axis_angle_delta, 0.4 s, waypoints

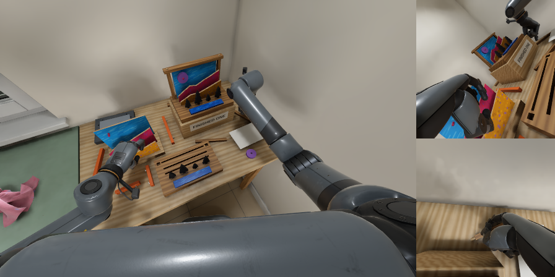R 661 -190 62, 29 53 -79, -4 -82 -57, 0, tips 36 77 94, 30 110 120, 6 40 65, -13 37 60. L 409 240 114, 50 3 -86, -84 25 -48, 8, tips 18 -29 108, 25 -64 109, 6 -44 75, -13 -40 66. Base. Head -4 57. Camera 119 -5 638, 54 -4 -84, -8 -100 0

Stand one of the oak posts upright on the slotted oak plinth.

right position: -0.8 -1.1 0.7; rotation: -0.61 -0.14 0.78 14.9; thumb: 0.0 0.0 0.0; index: 0.0 0.0 0.0; middle: 0.0 0.1 0.1; ring: 0.0 0.0 0.0
left position: 0.0 0.0 0.0; gripper: 0.8; thumb: 0.0 0.1 0.1; index: 0.0 -0.1 0.0; middle: 0.0 0.0 0.0; ring: 0.0 0.0 0.0
base: 0.0 0.0 0.0
